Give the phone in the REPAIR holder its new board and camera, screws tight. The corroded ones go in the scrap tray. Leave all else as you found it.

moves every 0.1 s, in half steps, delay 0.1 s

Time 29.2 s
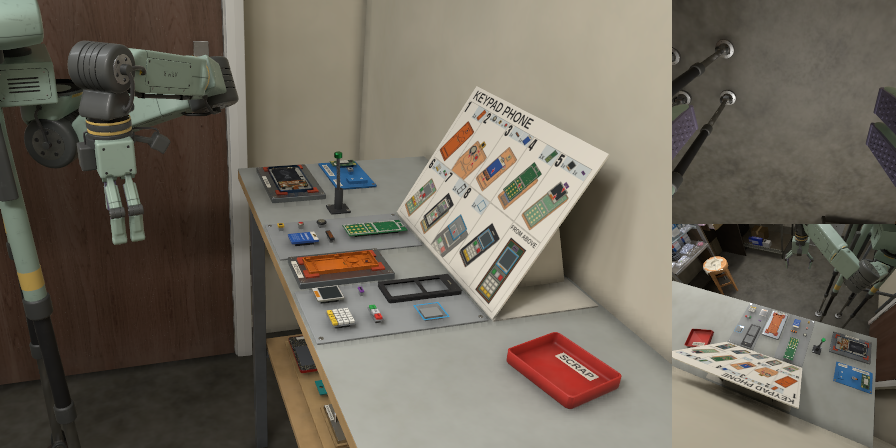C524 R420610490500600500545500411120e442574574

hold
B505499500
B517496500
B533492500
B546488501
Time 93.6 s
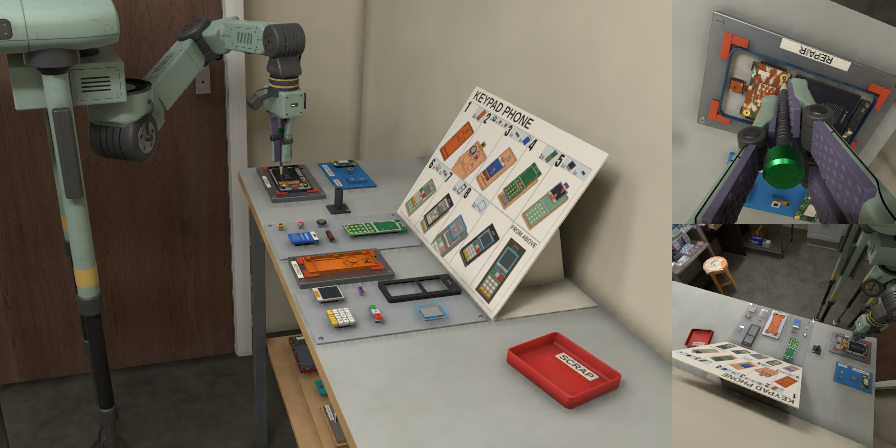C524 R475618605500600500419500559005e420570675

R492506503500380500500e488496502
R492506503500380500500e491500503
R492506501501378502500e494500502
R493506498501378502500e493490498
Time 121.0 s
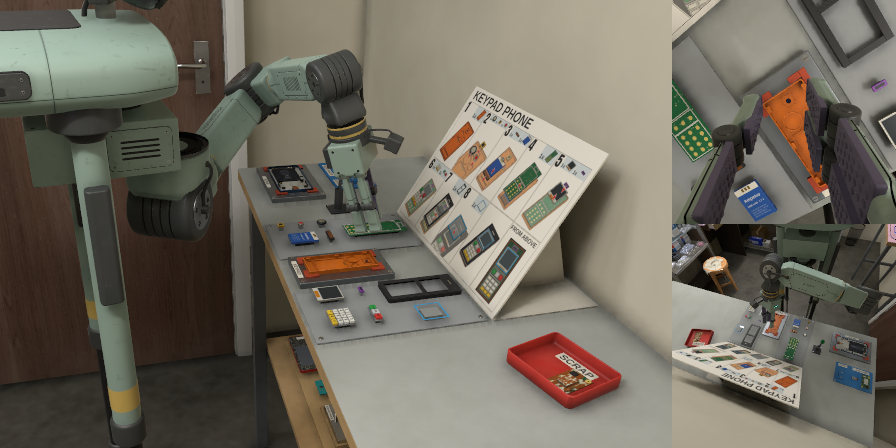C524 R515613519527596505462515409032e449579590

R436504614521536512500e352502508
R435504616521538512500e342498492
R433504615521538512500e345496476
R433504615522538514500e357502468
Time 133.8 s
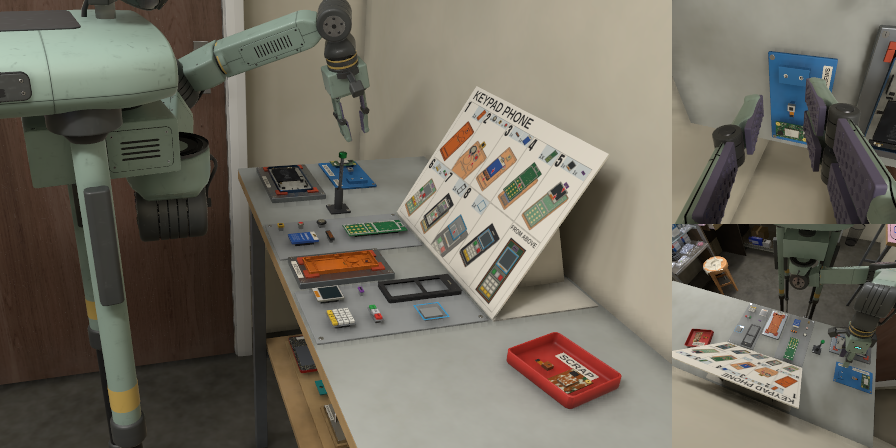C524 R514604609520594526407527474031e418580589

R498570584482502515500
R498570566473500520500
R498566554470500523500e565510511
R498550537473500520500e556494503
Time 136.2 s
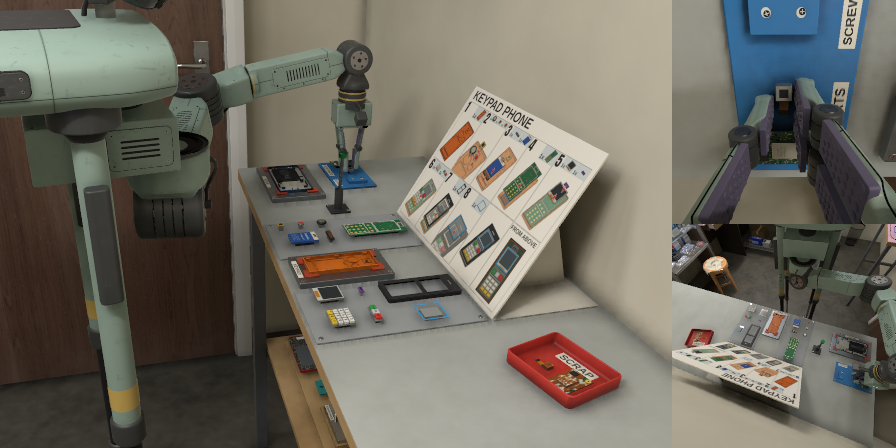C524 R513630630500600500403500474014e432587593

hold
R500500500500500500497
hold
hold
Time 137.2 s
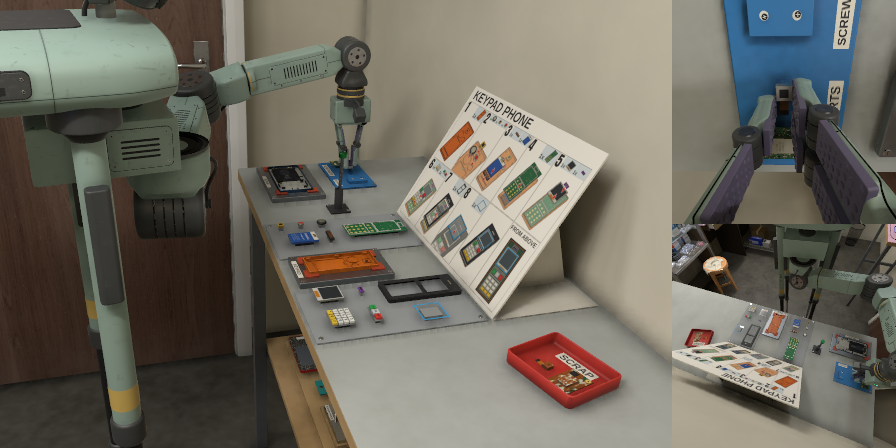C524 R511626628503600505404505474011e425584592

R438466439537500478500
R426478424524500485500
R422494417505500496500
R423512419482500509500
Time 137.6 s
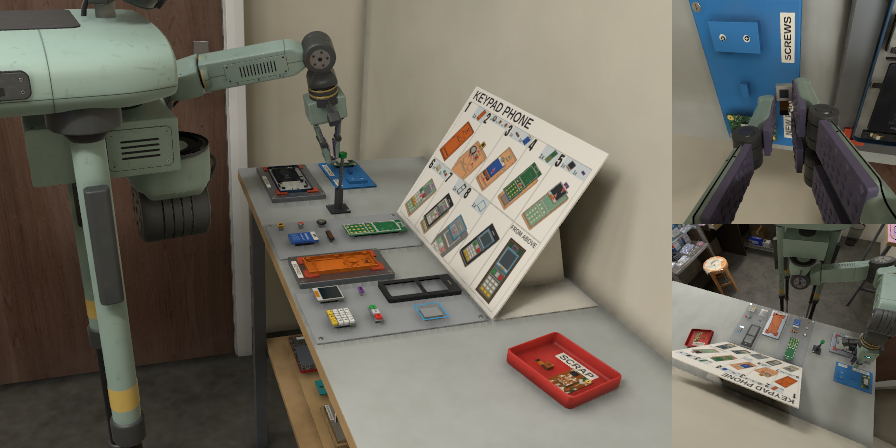C524 R498620614515595527405521476011e400582584

R426524424464498519500
R440530438461498522500
R459532457466500518500
R479526478479500512500
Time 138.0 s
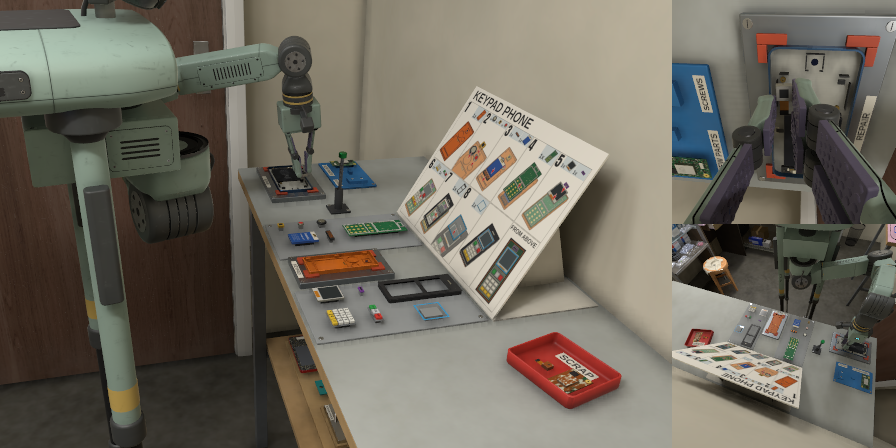C524 R484625600504600507404505473011e395584582

R493516492
hold
R500502500
hold
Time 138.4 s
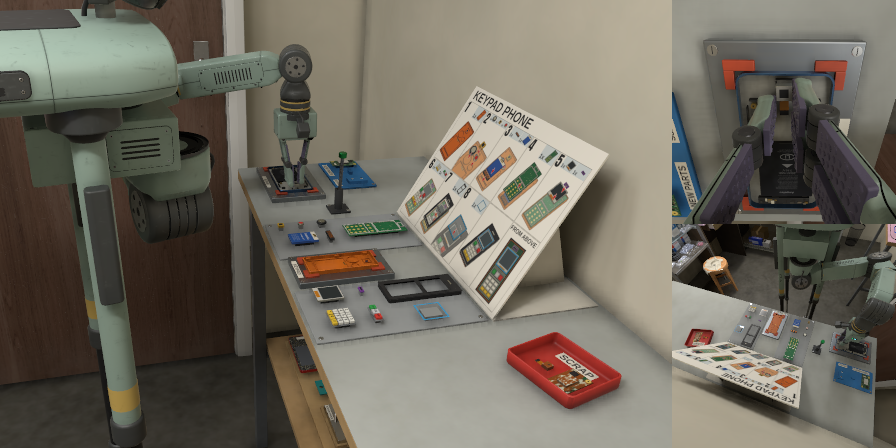C524 R482628598500600500404500472011e395585582

hold
R500504500
R500506500
R498508501
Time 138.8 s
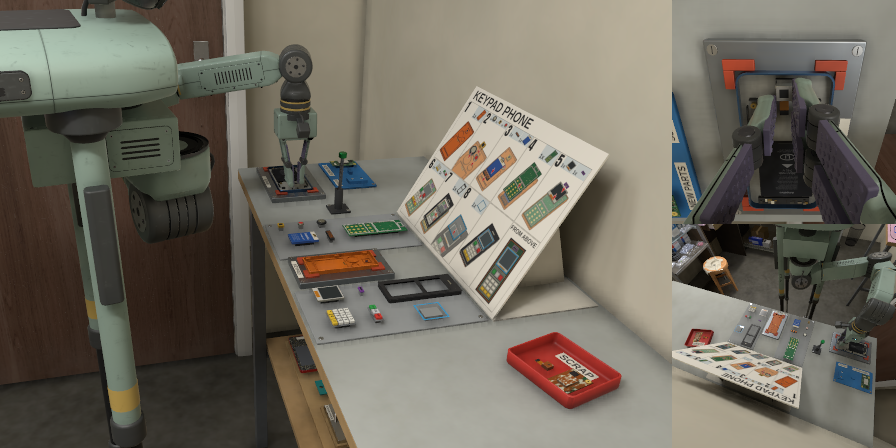C524 R482629598500600500404500472011e395585582

R498506501
hold
hold
R500500500
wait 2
R500502500
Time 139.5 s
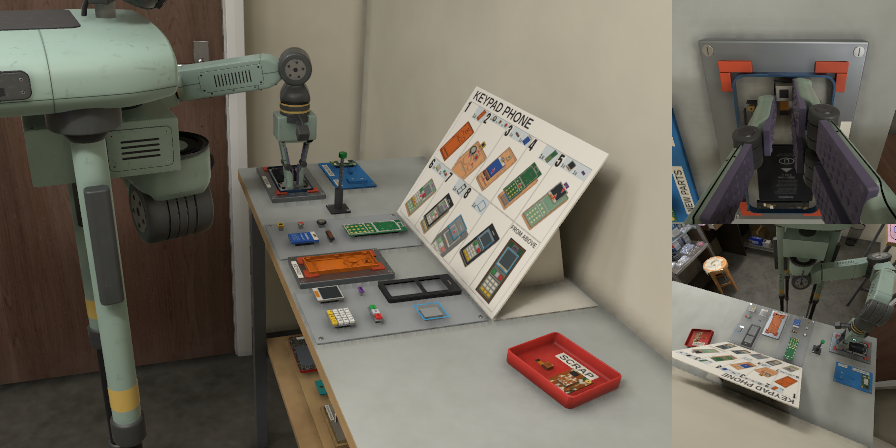C524 R482630598500600500404500472011e395586582

R500504500
R500504500
R500504500
hold
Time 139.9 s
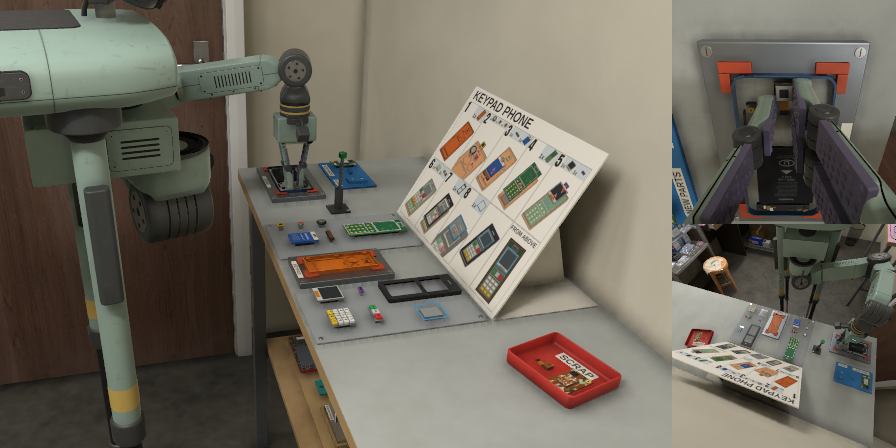C524 R482631598500600500404500472011e395586583

R500502500
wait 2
R500502500500500500504
hold
R500500500
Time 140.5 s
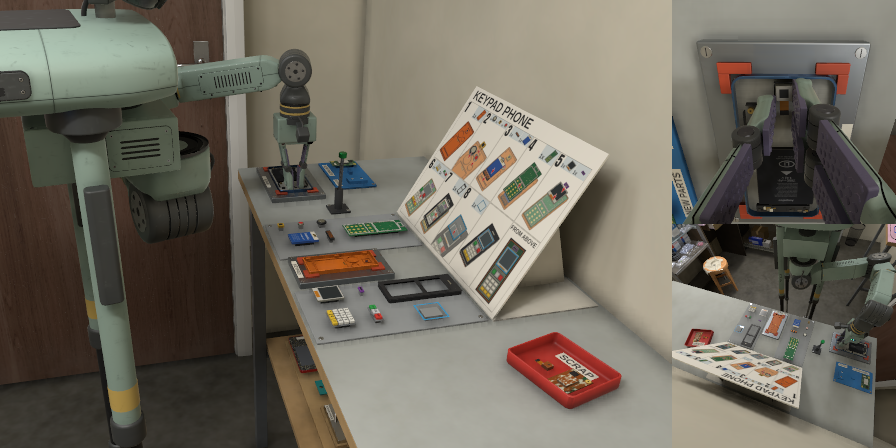C524 R482631598500600500404500472015e394586583

R500494500
R500484500
R500472500
R500468500500500500524
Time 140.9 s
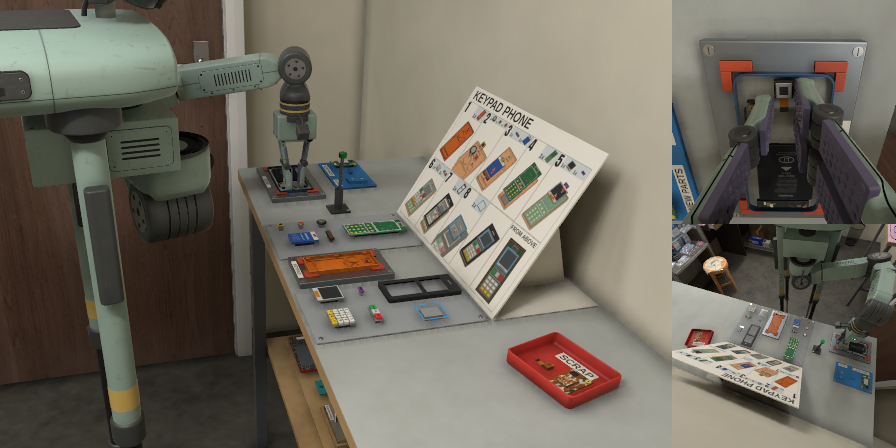C524 R482627598500600500404500472015e395585582

R500472500
R500482500
R500492500
hold
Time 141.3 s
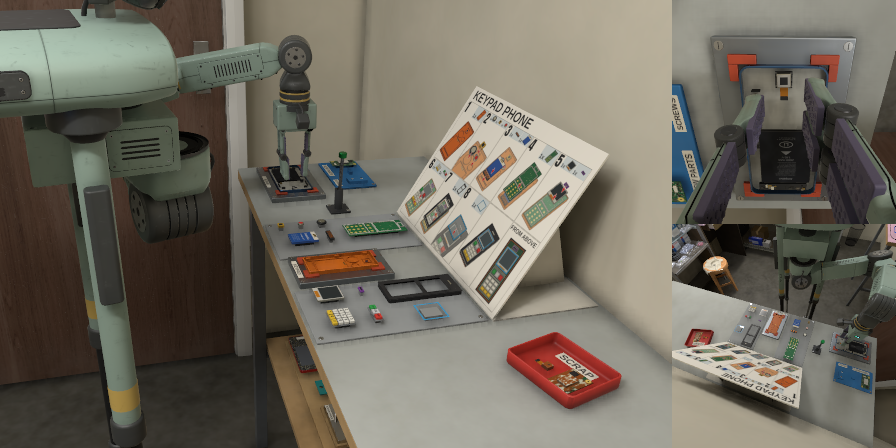C524 R482623598500600500404500472038e395583582

hold
hold
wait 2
R506496511505490496500
R514492523512478492500
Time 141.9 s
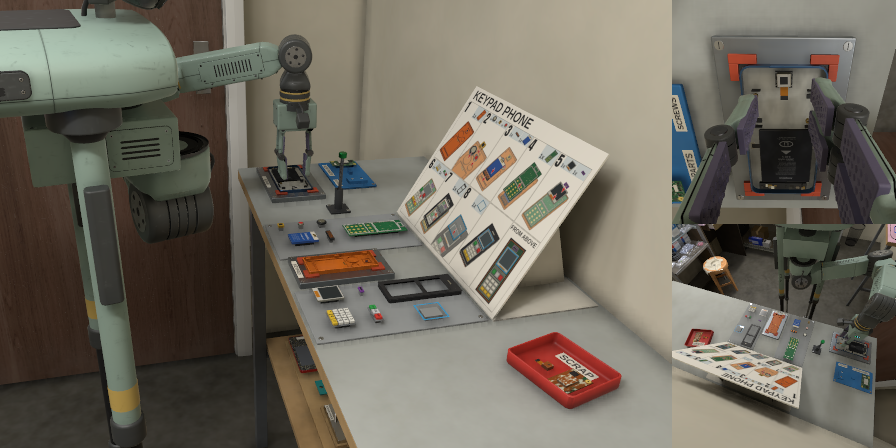C524 R482623599501600502405502470039e395583582

R527486541522460484500
R540480558528442477500
R548478570526430472500
R552482575520424467500
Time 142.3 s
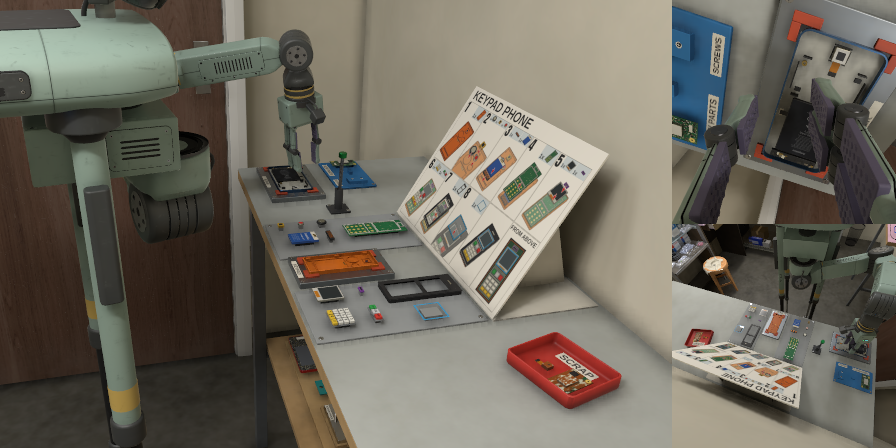C524 R490619610511597521425522438039e396578581

R553490579508422469500
R554498581494418472500
R553508577480420479500
R552516575470422487500
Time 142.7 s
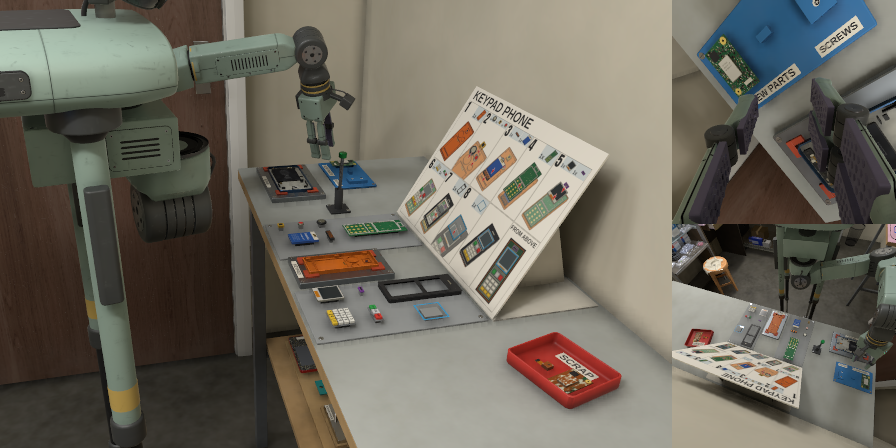C524 R501619627514596526476529407039e407577585

R547522568461428497500
R542524559459434504500
R532520544467450508500
R519514525480470505500
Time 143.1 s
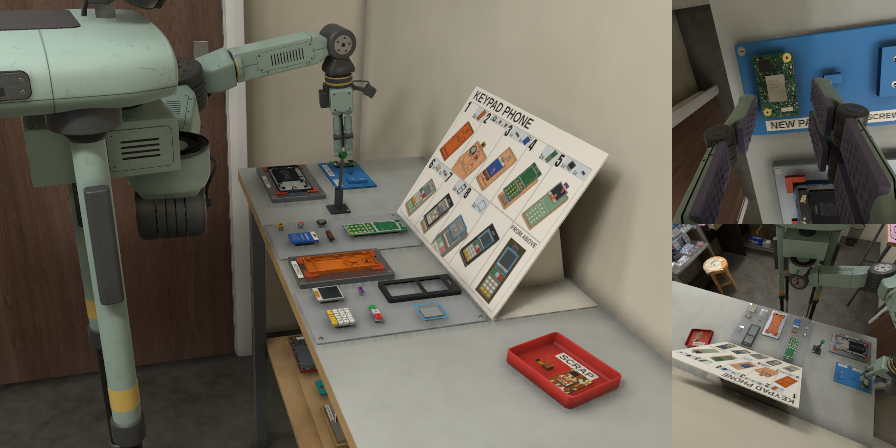C524 R509623639506600503521502402039e430580591

R508506512492486503500
R501502504498496501500
hold
hold
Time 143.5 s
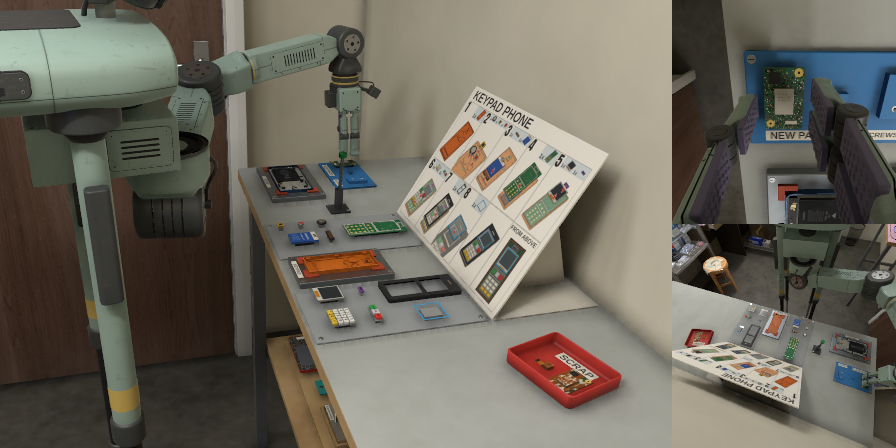C524 R511624641505600499528498404039e434581592

R500504500502500499480
R500508500
R500514500
R500518500500502500500
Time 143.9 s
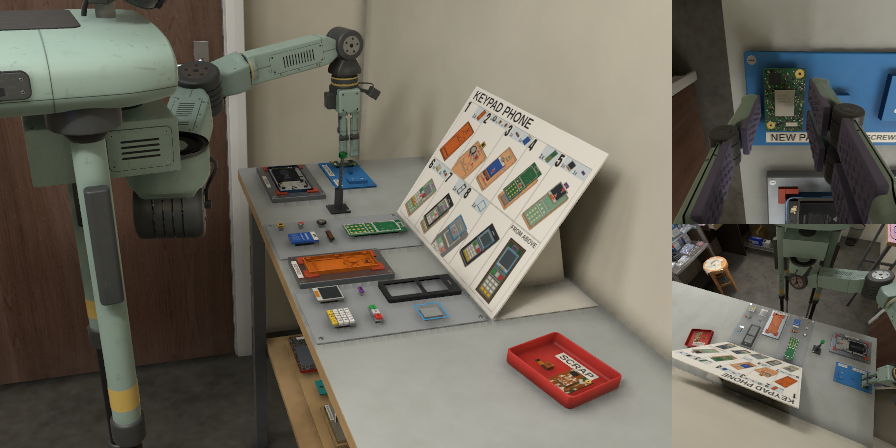C524 R511625641505600500528499404028e433581592

R500520500
R499518498
R500516500
R498512501
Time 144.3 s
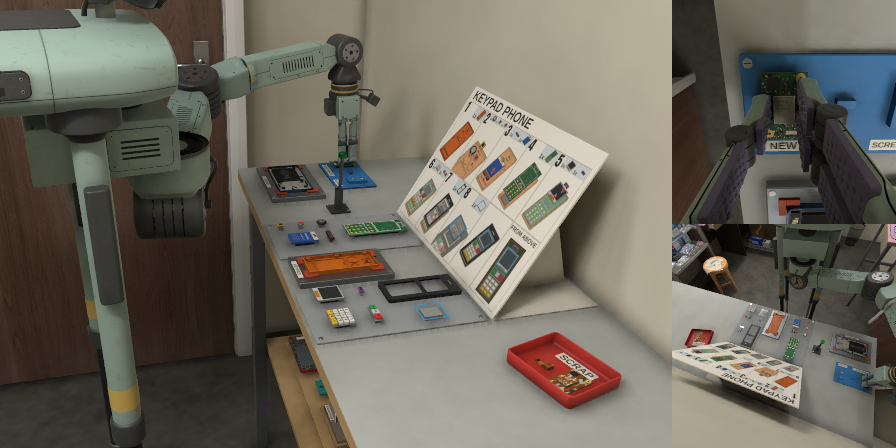C524 R510629641505600500527498404019e432583592

R498508501
R500504500
hold
R500504500501500502492
hold
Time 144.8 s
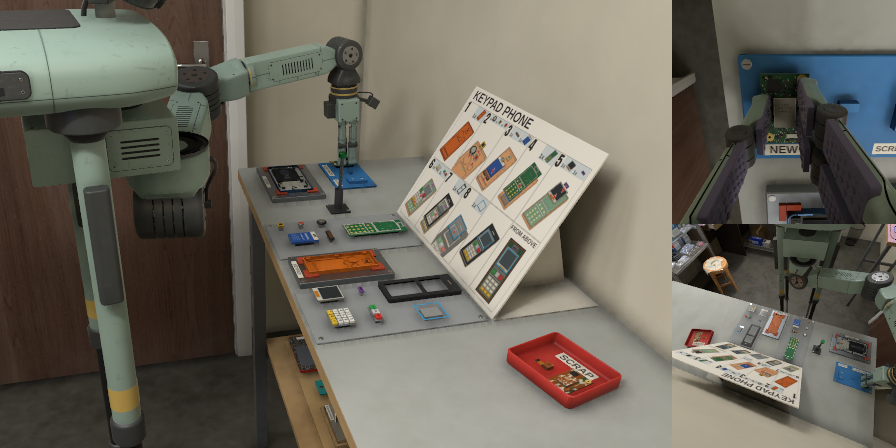C524 R510630641505600500527499404019e432583592

R500504500500500500500
hold
hold
hold
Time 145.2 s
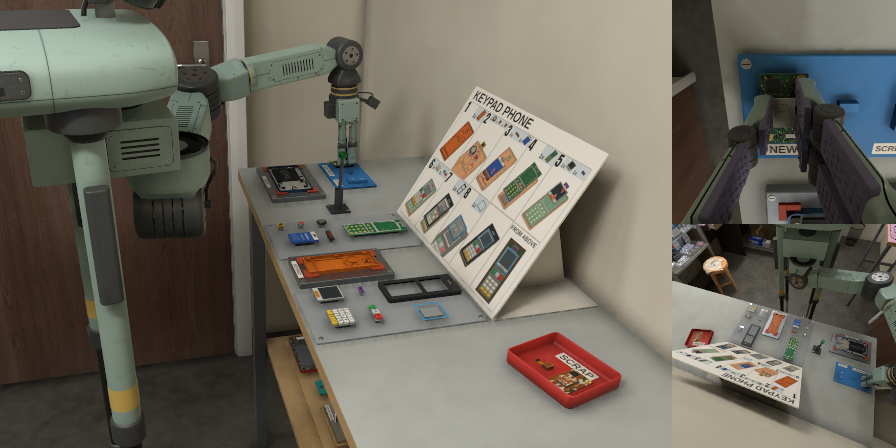C524 R510630641505600500527499404016e432583592

R500496500
R497486499502500499500
R489472487513500495500
R477460470525500491500
R458458447533500486500
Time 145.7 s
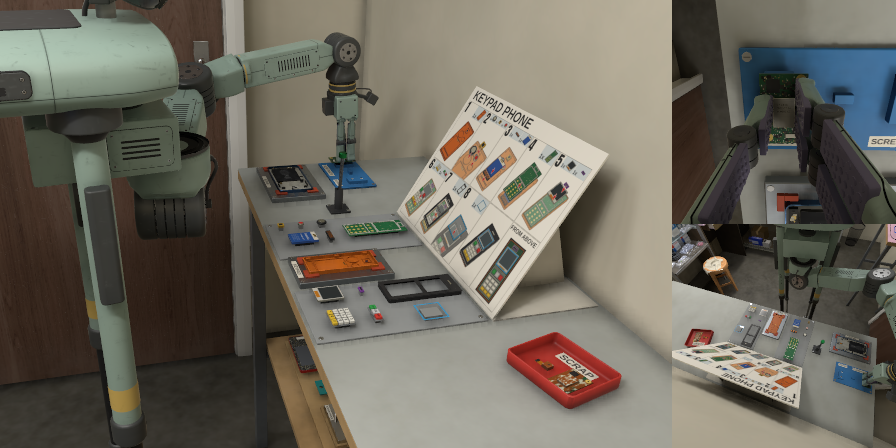C524 R507624636509599513527510404016e424579590

R446466430537498485500e368472458
R433478413526498489500
R431490406506500498500
R429506406481502507500
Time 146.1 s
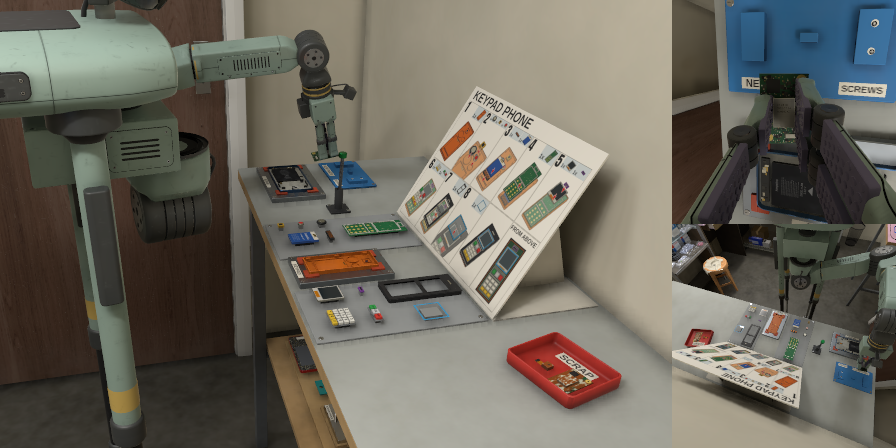C524 R495620620515595529529524407016e399574581

R431520408463502515500
R444530426459500515500
R459534444464500513500
R479526469477500508500
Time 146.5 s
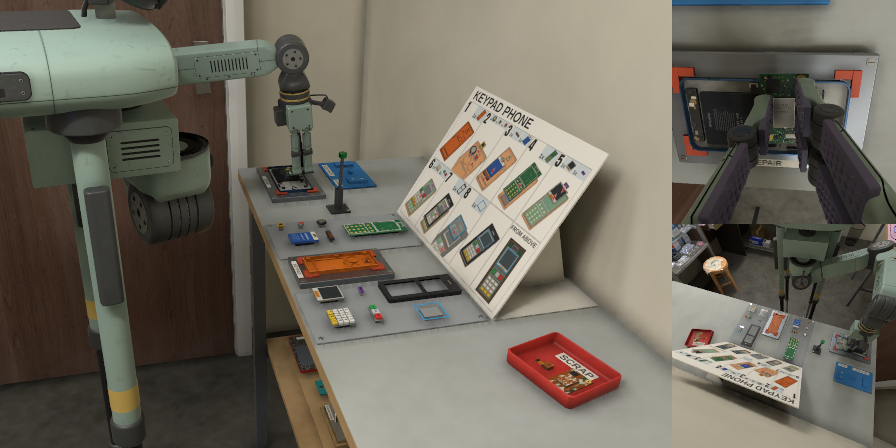C524 R483625604507600505527503404016e392577578

R492518488
R499508498496500501500
R500504500
hold
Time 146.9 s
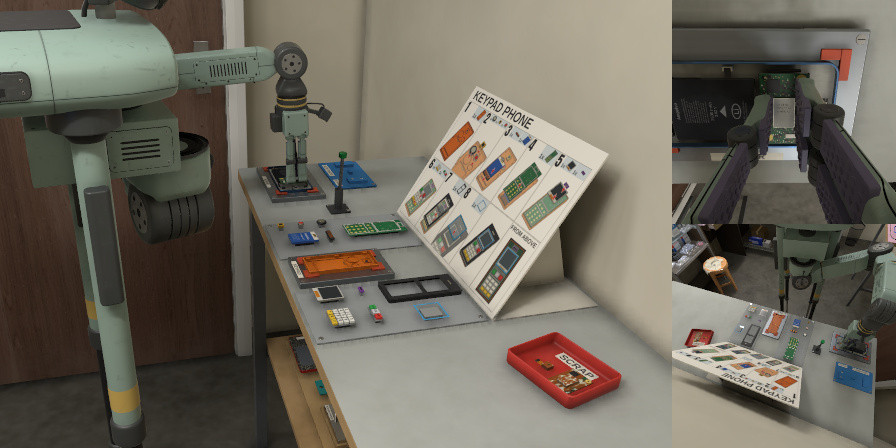C524 R482628603505600500527499404016e393578579

hold
R500502500
R500504500499500498500
R500506500
R498504501498500501500
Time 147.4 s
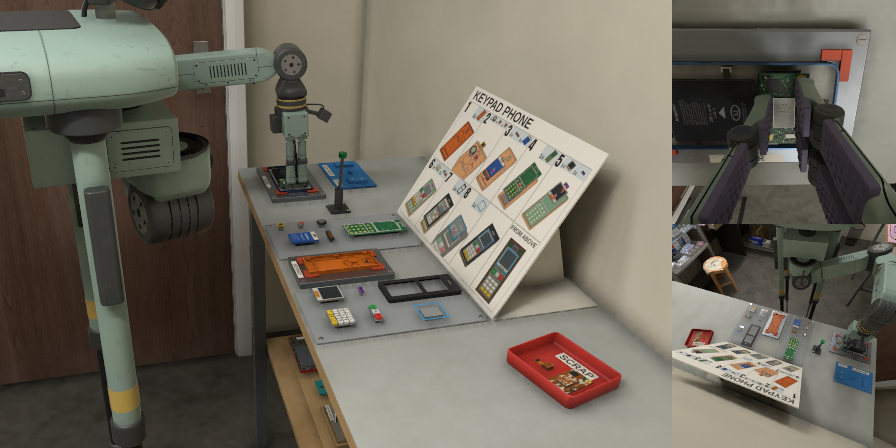C524 R482629603506600500527498404016e392579579

hold
hold
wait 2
R500500500499500498500
hold
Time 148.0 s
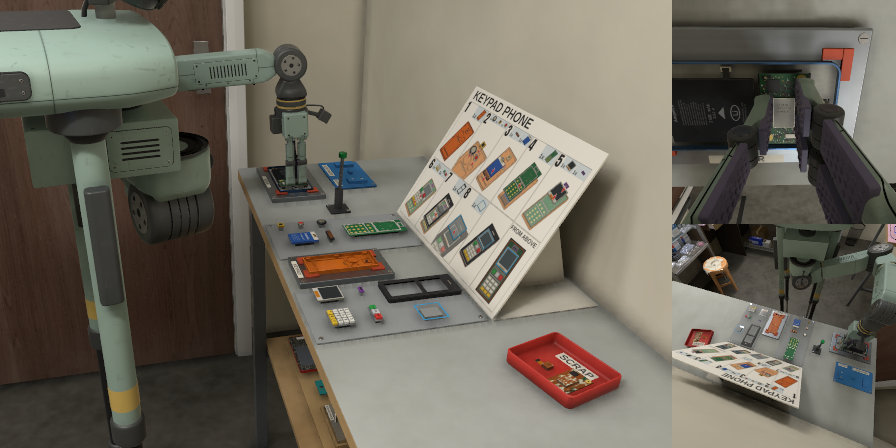C524 R482629603506600499527497404016e392579579

hold
R502500499498500501500
hold
hold
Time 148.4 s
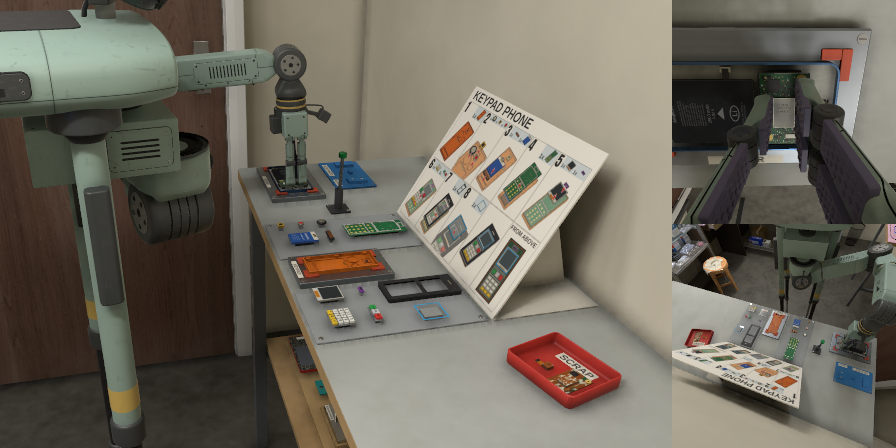C524 R482629603506600498527496404016e392580579

hold
R498500501
R498500501499500498500
hold
hold
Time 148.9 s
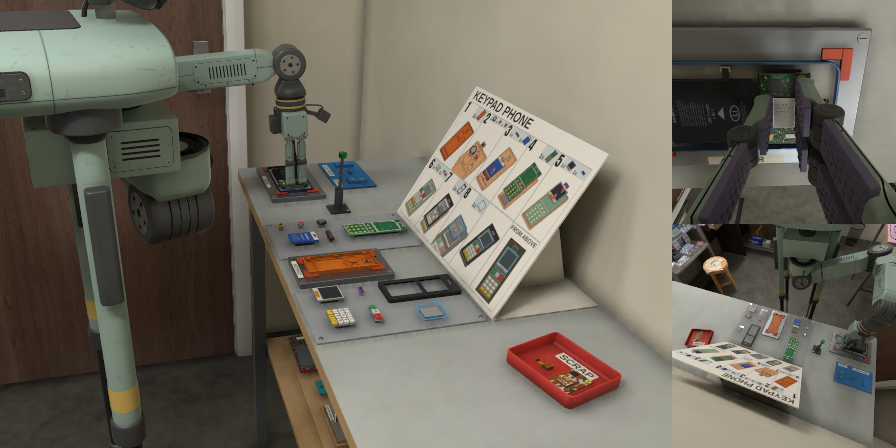C524 R482629603507600498527496404016e392580579

hold
R502500499503500501500
R504500499505500502500
R502500499503500503500
hold
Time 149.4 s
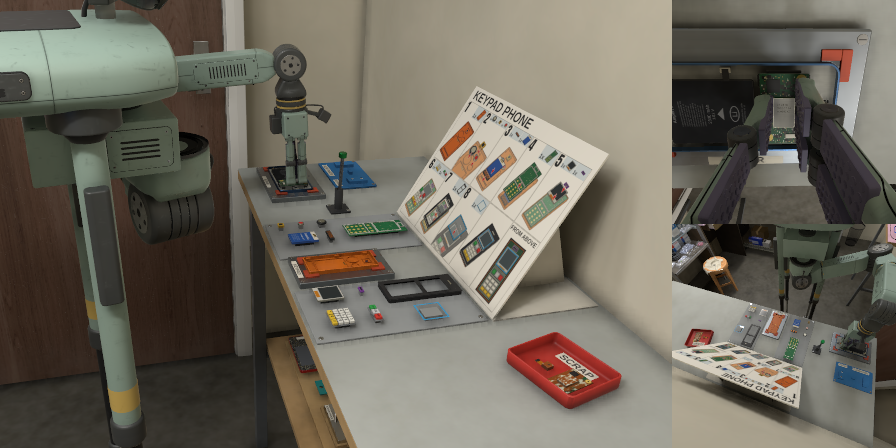C524 R482629602505600500527498404016e393579579

R498502501
hold
hold
hold
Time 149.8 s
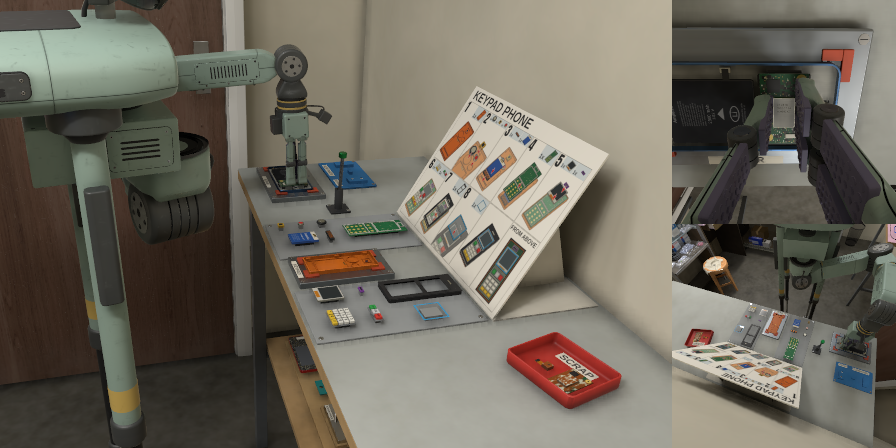C524 R482629603505600500527498404016e393579579

hold
R500498500501500502500
hold
R500500500499500503500
R500500500498500501500
hold
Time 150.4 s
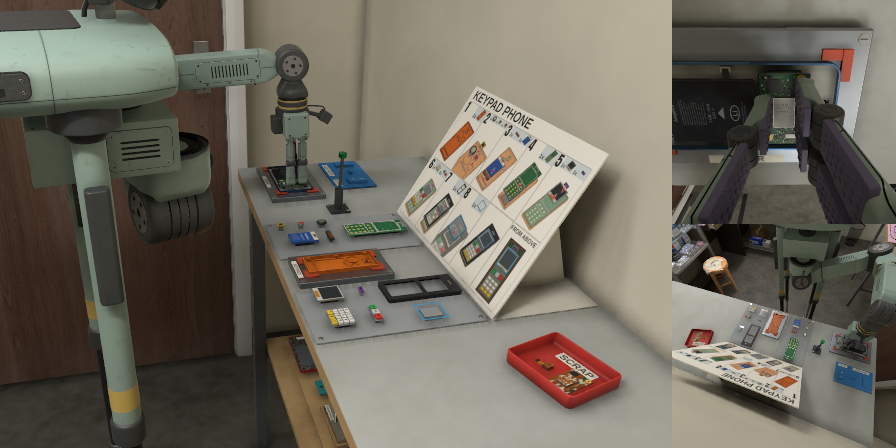C524 R482629603504600499527498404016e393579579

hold
hold
R498500501499498498500
hold
hold
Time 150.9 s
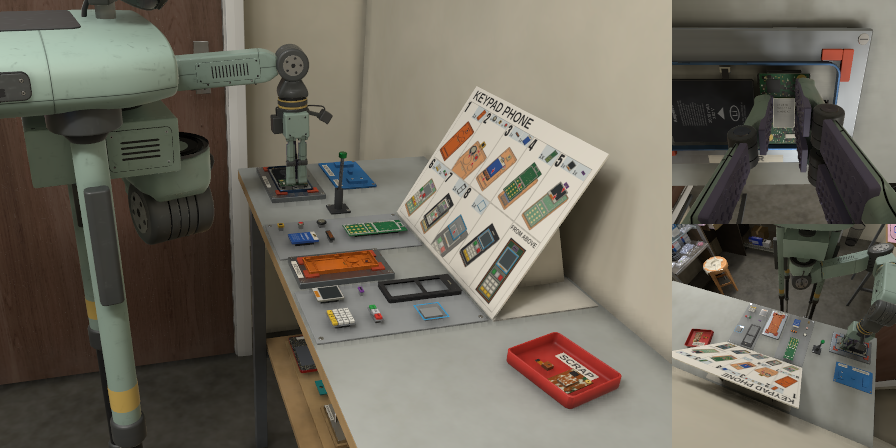C524 R482629603505600499528498404016e393579579

hold
R500500500501500502500
hold
hold
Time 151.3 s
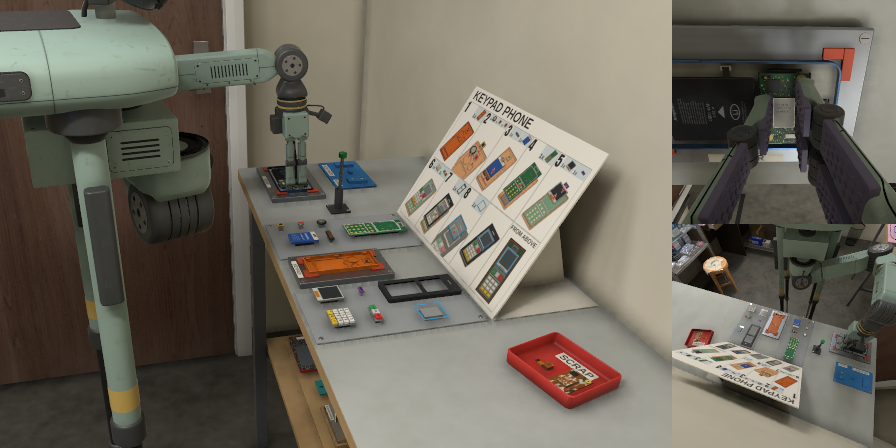C524 R482629603504600499528498404016e393579579

R502500499498500501500
hold
hold
hold
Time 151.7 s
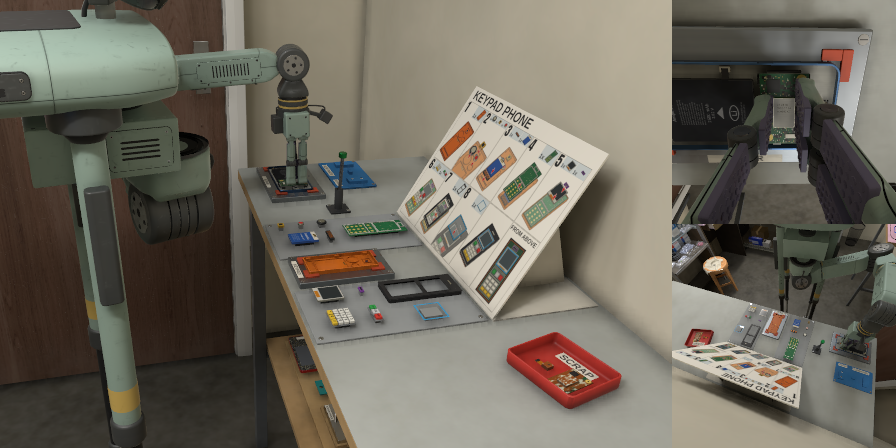C524 R482629602504600498528497404016e394579579

R500502500
R500504500
R500504500
R500504500
R500504500
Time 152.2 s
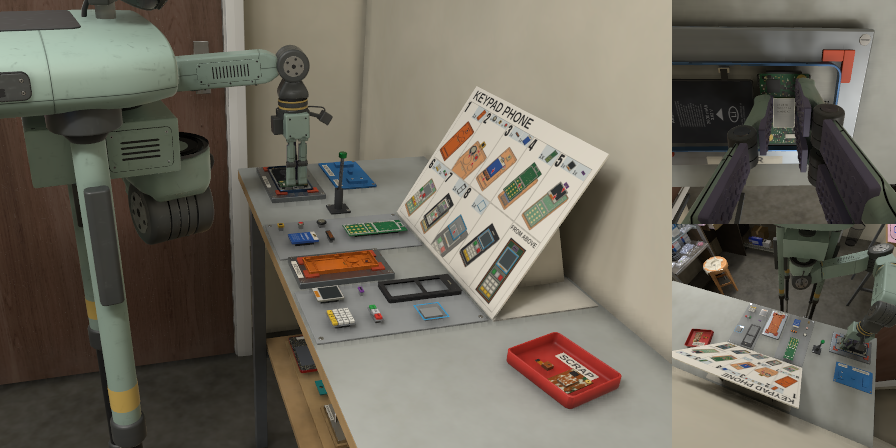C524 R482630602504600498528497404016e393579579

hold
R500502500
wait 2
R500502500500500500510
R500502500500500500504
hold
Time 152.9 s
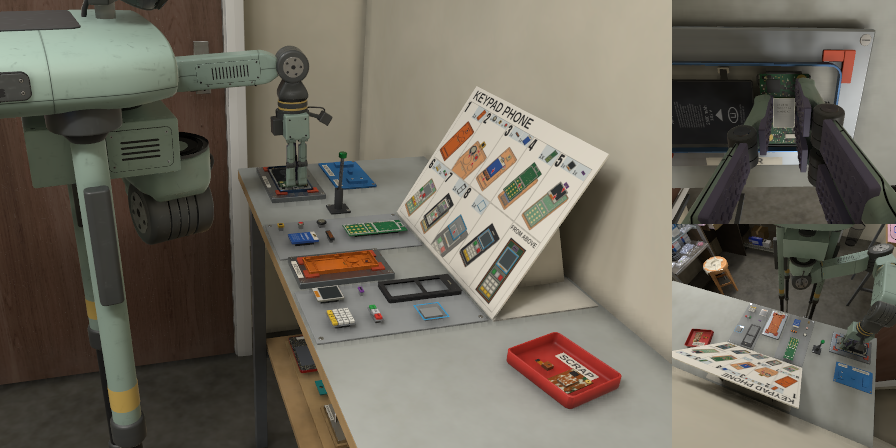C524 R482630603504600498528497404019e393579579

hold
R500500500
R500496500
R500486500
